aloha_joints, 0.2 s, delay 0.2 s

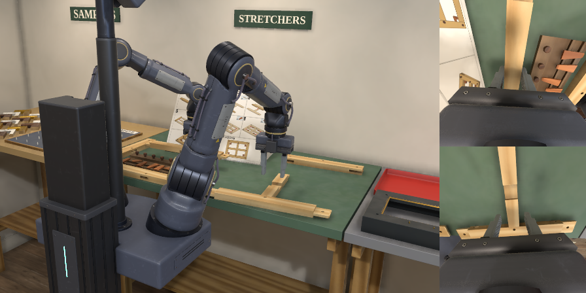R joints -23 -4 -37 116 -24 64 -10, 321 -341 80, 1 0 -100, 11 -99 0, 50. L joints -29 35 1 93 -21 63 -46, 441 23 56, 1 0 -100, -100 -5 -1, 33. Torso joints 454. Base. Camera -885 -812 560, 84 46 -30, 49 -87 2
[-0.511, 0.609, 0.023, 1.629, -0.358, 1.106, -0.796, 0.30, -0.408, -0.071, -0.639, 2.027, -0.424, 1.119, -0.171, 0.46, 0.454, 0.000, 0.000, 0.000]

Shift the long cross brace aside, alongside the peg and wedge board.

[-0.479, 0.636, 0.006, 1.706, -0.383, 1.000, -0.796, 0.00, -0.417, -0.053, -0.626, 1.978, -0.414, 1.159, -0.166, 0.46, 0.454, 0.000, 0.000, 0.000]
